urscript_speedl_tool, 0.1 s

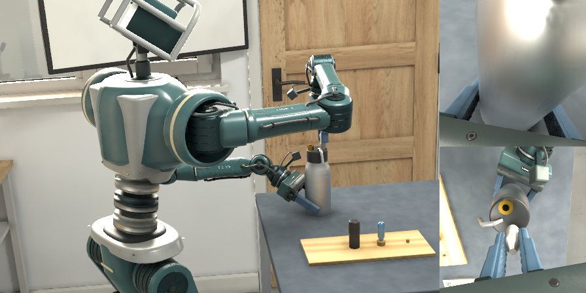R 260 593 1889, 0 100 0, -17 0 98, 17. L 245 795 1884, 78 49 -39, -45 0 -89, 74. Base. Camera 822, -2 30 95, 100 6 0

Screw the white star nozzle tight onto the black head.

speedl(in_tool([0.000, 0.000, 0.000, 0.00, -0.01, 1.92]), a=5) # right
rq_move(229) # right
speedl(in_tool([0.000, 0.000, 0.000, 0.00, 0.00, 0.00]), a=5) # left
rq_move(106) # left
set_base([0.000, 0.000, 0.00])
